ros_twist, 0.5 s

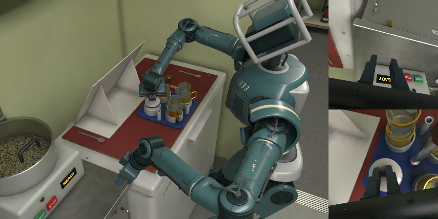R 480 -208 104, 11 -57 -82, -98 -19 0, 13. L 505 306 146, 53 -8 -85, 25 97 7, 26. Base. Camera 275 981 1007, 10 -77 -63, -99 -12 -1

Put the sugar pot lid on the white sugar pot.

right_twist: {linear: {x: 0.000, y: 0.000, z: -0.003}, angular: {x: 0.00, y: 0.00, z: 0.00}}
right_gripper: {position: 0.026}
left_twist: {linear: {x: 0.000, y: 0.000, z: 0.000}, angular: {x: 0.00, y: 0.00, z: 0.00}}
left_gripper: {position: 0.026}
cmd_vel: {linear: {x: 0.000, y: 0.000}, angular: {z: 0.000}}
